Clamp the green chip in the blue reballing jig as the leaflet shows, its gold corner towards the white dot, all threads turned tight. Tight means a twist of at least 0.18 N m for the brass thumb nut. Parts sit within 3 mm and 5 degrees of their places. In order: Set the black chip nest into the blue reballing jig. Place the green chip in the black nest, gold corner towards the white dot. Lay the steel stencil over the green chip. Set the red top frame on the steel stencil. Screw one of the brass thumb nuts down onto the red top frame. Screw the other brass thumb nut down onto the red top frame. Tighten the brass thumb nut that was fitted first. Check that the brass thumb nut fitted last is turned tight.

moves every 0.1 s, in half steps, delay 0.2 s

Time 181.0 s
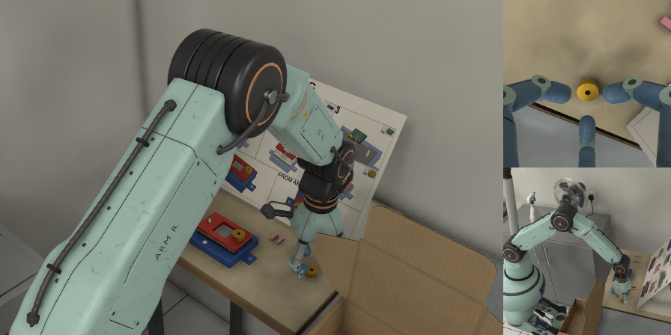C536 R536692442500600500562500579035t500474632i522513633m478513632e499570391

hold
R502506500500478500500
R502512502500458500500
R502514502500462498500
R502514502500476498500
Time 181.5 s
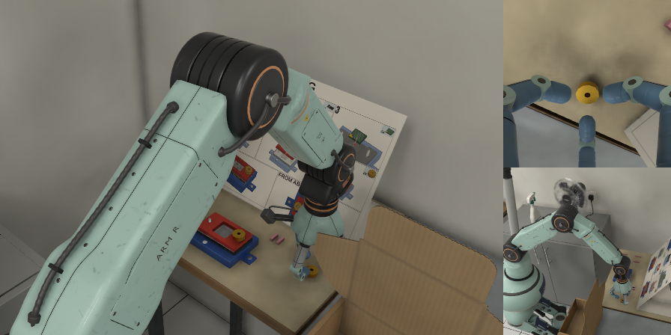C536 R537694442500600500551500586035t500474632i522513633m478513632e499571391

R500516500500486500500
R500514500
R500510500
R500508500
hold
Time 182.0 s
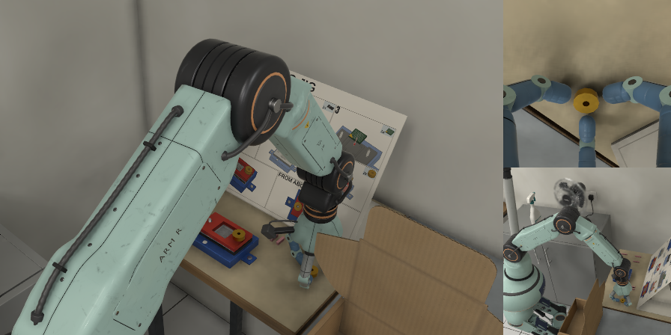C536 R537698443500600500536500593035t500474632i522513633m478513632e500574393

hold
hold
Rt500505501i496497500m504497500
hold
Rt500505500i495497500m504498500
Rt500504500i495497500m504498500
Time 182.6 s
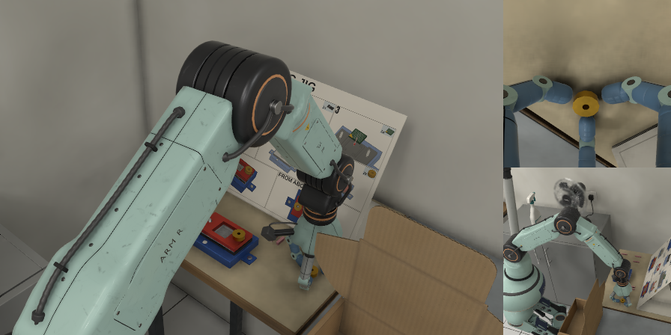C536 R537698442500600500537500593029t500478633i519511633m480511633e500574393

Ri495497500m504498500
Rt500498500i498498500m504498500
Rt500500499i498499498m501499499
Rt500503498i495497496m504498497
Rt500504498i494497496m505497497
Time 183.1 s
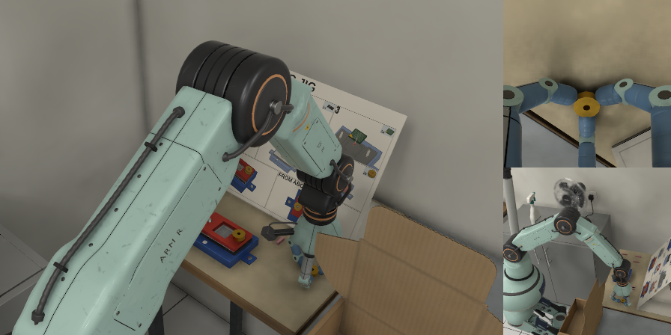C536 R537698443500600500537500593022t500479633i516509634m484509633e500574393

Ri495498497m504498497
Ri495498497m505498497
R500492500
R498482502500496500500
R487460505500476500500
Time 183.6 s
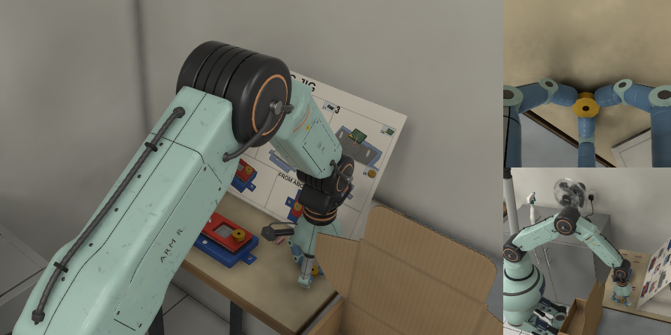C536 R537698443500600500537500593021t500481632i515508632m484509632e500573393

R471438512500454500500
R455434521500426500500t500503498
R443444527498404500500t500504498i494497497m506497497
R439466530498392500500i493497496m507497496
R436486532498388502500t500504498
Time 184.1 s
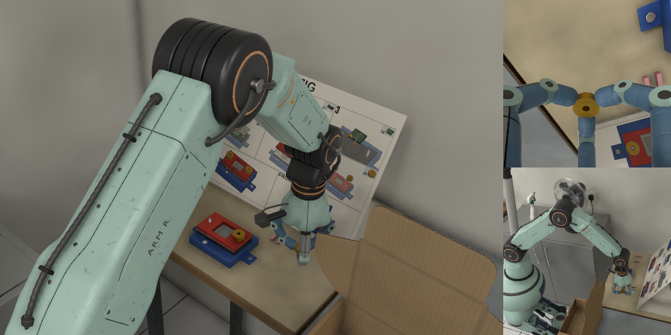C536 R528684447501600501483500599020t500481632i515508632m484509632e492564390

R436496532500390502500
R436498532500390502500
R437500530500392500500
R437500530500390500500
R436500532500390500500
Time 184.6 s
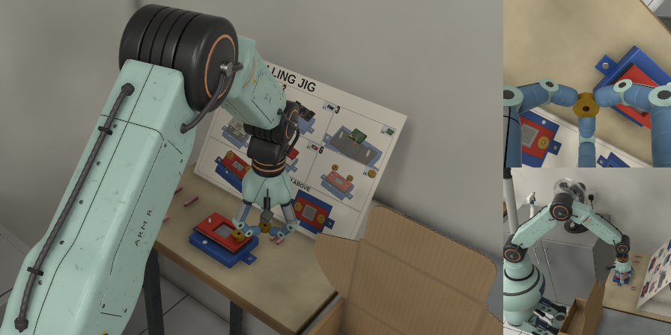C536 R510682455500600500406500533020t500481632i515508632m484509632e484563393

R436500532500390500500
R437500530500388502500
R439500528500392502500
R443502527500402500500
R452506523500416500500
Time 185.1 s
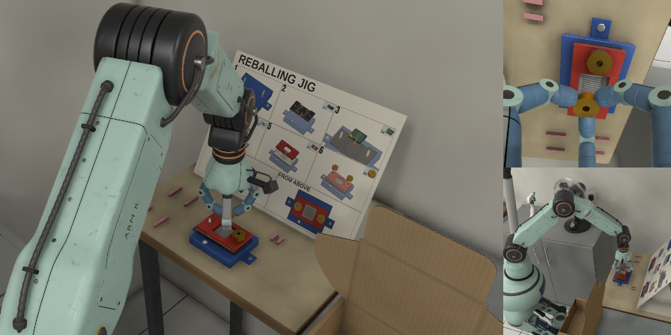C536 R492682464500600500425500434020t500481632i515508632m484509632e476565397

R470510516500448500500
R486512507502474500500
R496510501t500503498i494498497m506498497
R498504500i495499498m505498498
hold
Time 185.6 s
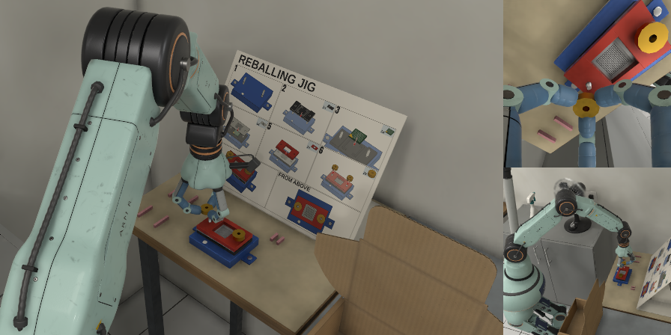C536 R485684467500600500461500408020t500481632i515508632m484509632e473567399

R500500500500500500500
Rt500502499i495498497m505498497
R504502499
R509506498
R509508498
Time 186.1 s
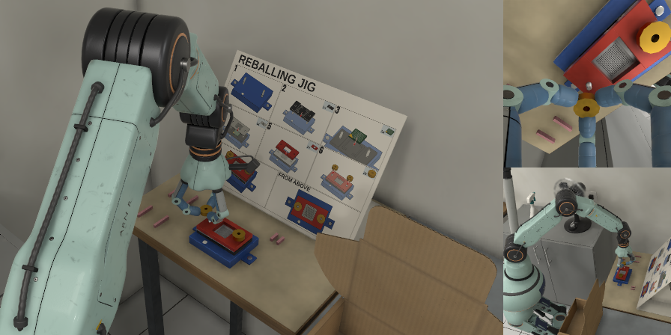C536 R485684467500600500460500408020t500481632i515509633m484509632e473567399

R506508499
R504508499
R502508498
R500506500
R500506500
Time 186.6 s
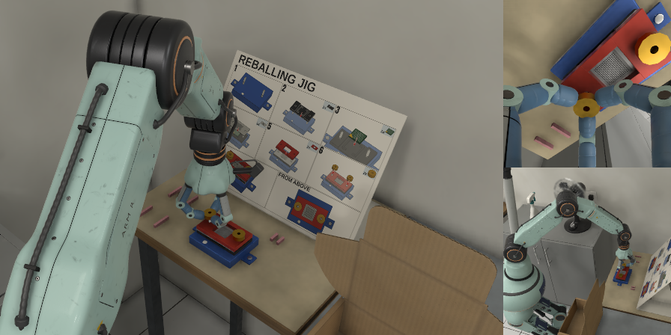C536 R487687467500600500460500408020t500481632i515509633m484509632e474569400

R500506500
R500504500
R500504500
hold
R500502500
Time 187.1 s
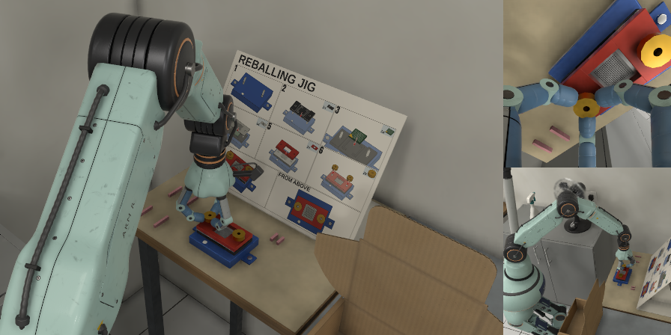C536 R486688467500600500460500408020t500481632i515509633m484509632e474569401

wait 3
R500502500500508500500
R500502500500544500500
R500502500500582500500
R502502500500598500500t500503498i494498497m506497497
R502500500500600500500i493498496m507497496
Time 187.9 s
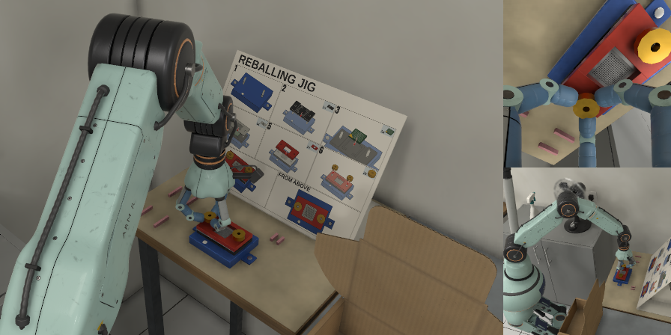C536 R486688467500600500440500420020t500481632i515508632m484510632e474569401

R502500500500602500500t500504498m507496496
R502502500500604500500i492498496
R502500500500604500500
R502500500500604500500t500502499
R502500502502602500500
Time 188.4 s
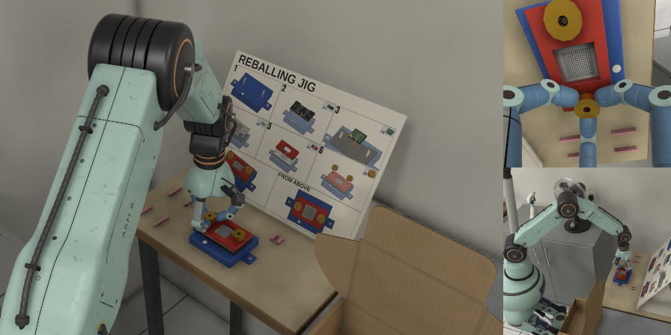C536 R486688467500600500400500504020t500482631i515509632m485510632e474569401

R502500500502600500500
R502500500500602502500
R502500500500602502500
R504500501500604500500
R504500501500602500500
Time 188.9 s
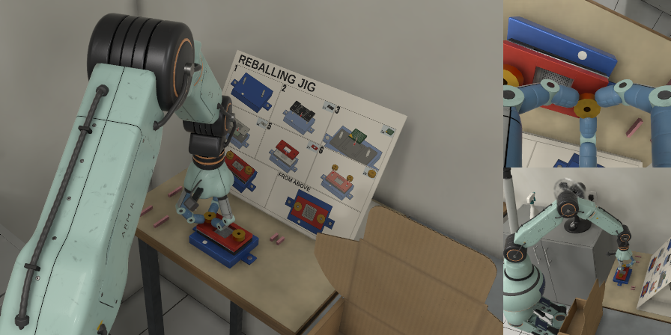C536 R486688467500600500448500585020t500482631i515509632m485510632e474569401

R502500500500600500500
R502500498500602500500
R504500499500604500500
R504500499502602500500
R502500498502602500500
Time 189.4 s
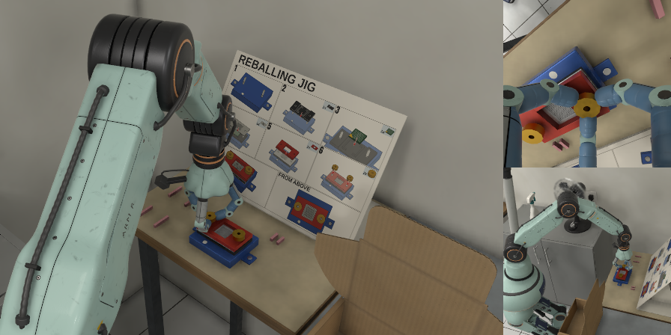C536 R486688467500600500542500591020t500482632i515508633m485510632e474570401

R502500498500602500500
R502500498500602500500
R502500498500602500500
R502500498500604500500
R500500498502602500500
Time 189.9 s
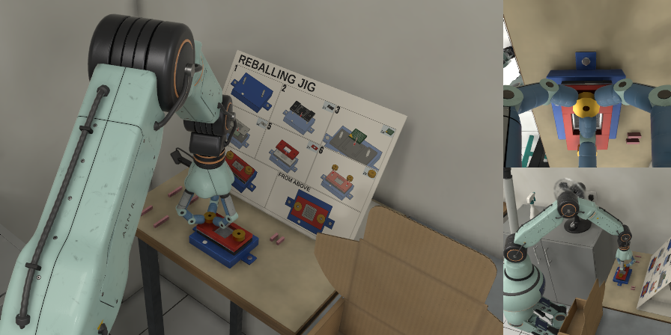C536 R486688467500600500599500516020t500481632i515508632m485509632e474570401

R500500498502602500500
R500500498500602500500
R500500498500600500500
R500500498500602500500
R500500500500604500500i491500496m507496496
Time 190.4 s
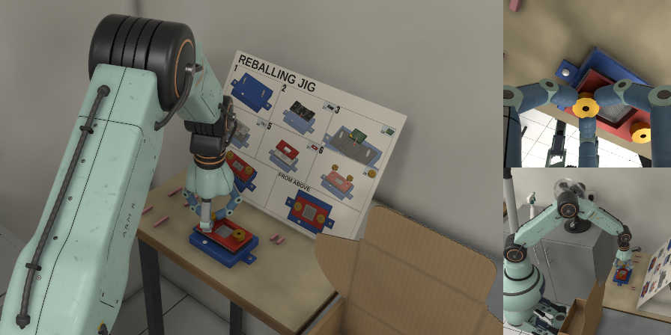C536 R487688467500600500568500427020t500481632i515508632m485509632e474570401

R500500500500596500500
R500500500500560500500m506496496
hold
Ri493499497m505497497
Rt500502499i495499497m505498497
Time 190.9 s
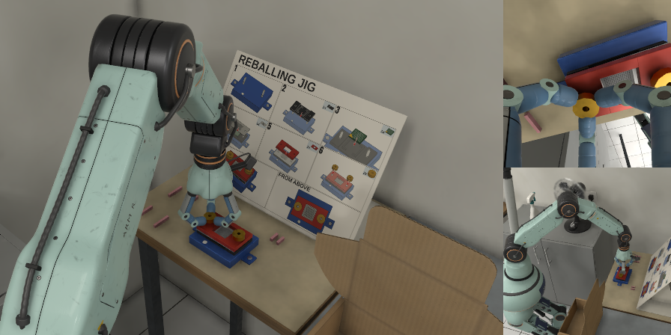C536 R487688467500600500499500400020t500481632i514509632m484509632e474570401

R500500500500500500500t500501499i496499498m504498498
Rt500500499i499500499m502499499
R500500500500494500500t500499500i501501500m499500500
R500498500500454500500t500497500i502502500m498501500
R500494500500410500500t500496500i503502500m496502500
R500494500500394500500i503502500
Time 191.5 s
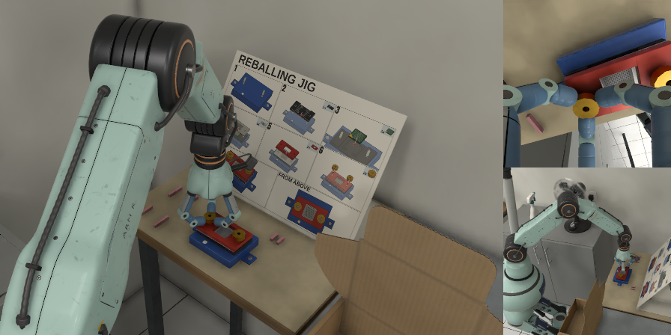C536 R487688467500600500507500400023t500480632i515510633m482509632e474570401

R500496500500390500500i503502500
R500498500500390500500i503501500
R500498500500390500500t500500501m500501500
R500498500500392500500
R500500500500390500500t500500501i501500500
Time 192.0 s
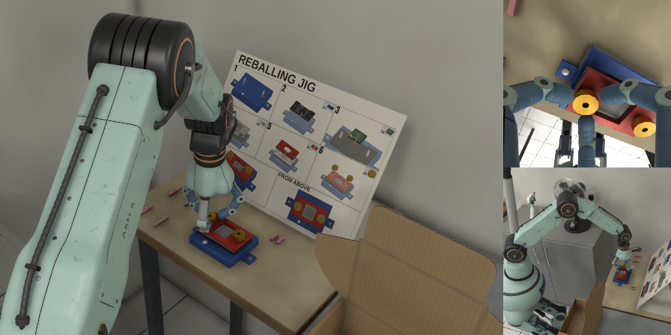C536 R487687467500600500588500453031t500476632i519512633m479511632e474569400

R500500500500390500500
R500500500500390500500
R500500500498390500500
R500500500498392500500
R500500500500392500500
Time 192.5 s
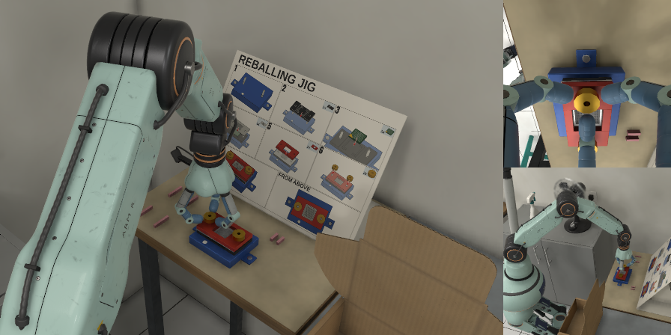C536 R487687467500600500584500554032t500476633i521512633m479512632e474569400

R500500500500390500500
R500500500500390500500
R500500500498392500500
R500500500498390500500
R500500502500390500500
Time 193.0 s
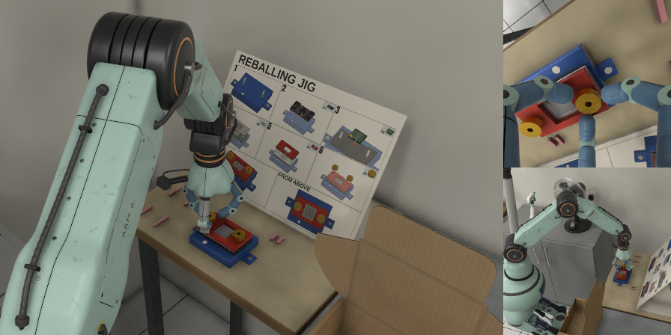C536 R487687467500600500495500600032t500476633i521512633m479512632e474569400

R500500500500390500500
R500500500500392500500
R500500500500390500500
R500500500500390500500
R500500500498388500500
